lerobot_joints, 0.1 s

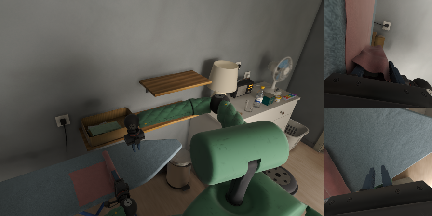R joints 93 28 -101 102 -92 86 73, 752 -28 90, 0 -11 -99, 0 -99 11, 19. L joints 32 48 -72 129 -45 -74 -4, 663 150 32, 100 0 0, 0 -5 100, 56. Torso joints 726. Base. Camera -119 344 975, 72 -45 -53, -50 -86 4
{"right_j1.pos": 92.6, "right_j2.pos": 28.3, "right_j3.pos": -101.0, "right_j4.pos": 101.7, "right_j5.pos": -92.0, "right_j6.pos": 85.7, "right_j7.pos": 73.3, "right_grip.pos": 17, "left_j1.pos": 32.3, "left_j2.pos": 48.4, "left_j3.pos": -72.1, "left_j4.pos": 129.2, "left_j5.pos": -45.3, "left_j6.pos": -74.0, "left_j7.pos": -3.9, "left_grip.pos": 51, "t1.pos": 726.2, "forward.pos": 0.0, "left.pos": 0.0, "turn_left.pos": 0.0}

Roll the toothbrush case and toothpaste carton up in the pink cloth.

{"right_j1.pos": 92.6, "right_j2.pos": 28.3, "right_j3.pos": -101.0, "right_j4.pos": 101.7, "right_j5.pos": -92.0, "right_j6.pos": 85.7, "right_j7.pos": 73.3, "right_grip.pos": 17, "left_j1.pos": 30.7, "left_j2.pos": 48.5, "left_j3.pos": -70.3, "left_j4.pos": 129.3, "left_j5.pos": -45.8, "left_j6.pos": -72.9, "left_j7.pos": 3.3, "left_grip.pos": 46, "t1.pos": 726.2, "forward.pos": 0.0, "left.pos": -0.1, "turn_left.pos": 0.0}
